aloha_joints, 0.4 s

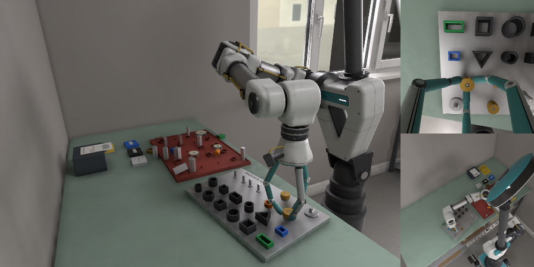R joints 123 -7 -103 82 -66 78 7, 439 228 873, 0 0 -100, -24 -97 0, 24, tips 0 -18 199, 16 9 199, -17 8 199. Torso joints 204. Base. Camera 806 703 1301, -28 -90 -34, -95 31 -5
[2.150, -0.118, -1.806, 1.429, -1.146, 1.366, 0.128, 0.14, 0.000, -0.018, 0.199, 0.016, 0.009, 0.199, -0.017, 0.008, 0.199, 0.204, 0.000, 0.000, 0.000]

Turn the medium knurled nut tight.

[2.256, -0.139, -1.925, 1.445, -1.010, 1.257, 1.172, 0.05, 0.000, -0.009, 0.196, 0.004, 0.004, 0.196, -0.005, 0.002, 0.195, 0.204, 0.000, 0.000, 0.000]
